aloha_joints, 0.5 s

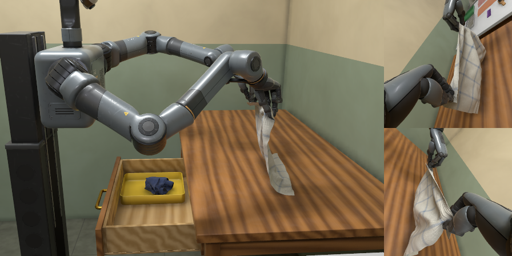R joints 50 34 -21 94 55 -74 -15, 700 -118 1071, 29 0 -96, 60 78 18, 0, tips 15 39 123, 24 49 125, 6 46 124, -14 43 56. L joints 85 70 -83 99 86 -33 -1, 700 163 1050, 29 2 -96, -63 75 -18, 0, tips 15 -38 124, 24 -48 124, 6 -48 125, -14 -43 56. Torso joints 646. Base. Camera 382 -1313 1376, 5 96 -29, 100 -5 1
[1.476, 1.230, -1.446, 1.731, 1.507, -0.579, -0.009, 0.00, 0.015, -0.038, 0.124, 0.024, -0.048, 0.124, 0.006, -0.048, 0.125, -0.014, -0.043, 0.056, 0.877, 0.599, -0.373, 1.635, 0.952, -1.298, -0.264, 0.00, 0.015, 0.039, 0.123, 0.024, 0.049, 0.125, 0.006, 0.046, 0.124, -0.014, 0.043, 0.056, 0.646, 0.000, 0.000, 0.000]

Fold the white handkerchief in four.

[1.327, 1.303, -1.499, 1.923, 1.263, -0.494, 0.194, 0.00, 0.021, -0.072, 0.107, 0.023, -0.032, 0.116, 0.006, -0.033, 0.115, -0.013, -0.042, 0.057, 0.593, 0.631, -0.393, 1.882, 0.888, -1.269, -0.202, 0.00, 0.021, 0.071, 0.108, 0.022, 0.031, 0.116, 0.006, 0.032, 0.115, -0.013, 0.043, 0.057, 0.646, 0.000, 0.000, 0.000]
